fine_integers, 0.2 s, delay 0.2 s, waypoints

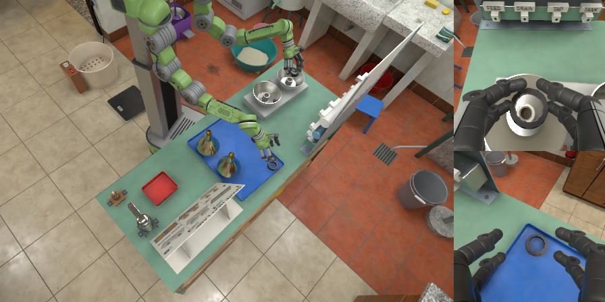R 726 -241 128, 63 14 -76, 21 -98 -1, 69, tips 18 -43 146, 18 43 147, -18 42 147, -18 -43 146. L 646 282 175, 62 -23 -75, -34 -94 0, 11, tips 18 16 143, 18 -11 141, -18 -32 146, -18 32 146. Base. Camera 713 -981 1356, -14 45 -88, 89 44 9
72571,-24109,12818,-28576,-3053,-10548,6923,1845,-4270,14628,1842,4253,14652,-1842,4241,14655,-1842,-4263,14629,64628,28150,17520,27899,-4955,10440,1101,1835,1580,14287,1842,-1122,14141,-1842,-3187,14643,-1842,3175,14612,0,0,0

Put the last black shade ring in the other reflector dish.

74362,-25680,9365,-28646,-2727,-10760,6950,1845,-4238,14629,1842,4231,14653,-1842,4219,14656,-1842,-4239,14630,64569,28191,17538,27906,-4851,10460,1093,1835,1508,14278,1842,-1113,14145,-1842,-1041,14071,-1842,1068,14040,-13,-15,1
